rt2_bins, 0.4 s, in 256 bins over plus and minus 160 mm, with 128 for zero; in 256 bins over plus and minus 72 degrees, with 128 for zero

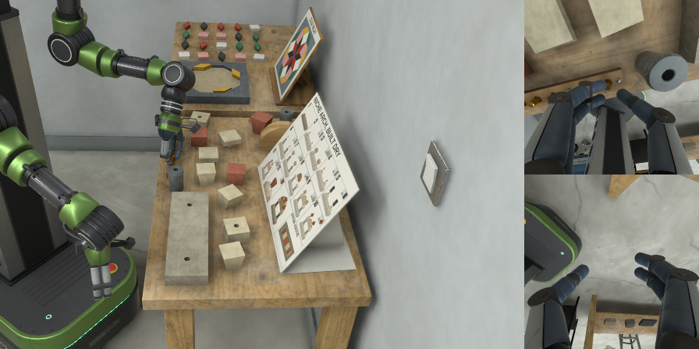R 517 -175 735, 0 -10 -99, 84 -54 6, 65, tips 0 -42 145, 12 40 146, -12 40 146. L 390 224 822, 0 0 -100, 33 -94 0, 15, tips 0 16 145, 12 -16 146, -12 -16 146. Base. Camera 1279 -694 1772, -42 66 -62, 82 57 7

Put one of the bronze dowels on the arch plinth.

0 128 128 128 128 128 128 123 128 128 128 128 128 128 128 128 128 128 128 117 128 128 128 233 128 127 128 128 129 128 128 129 128 128 128 128
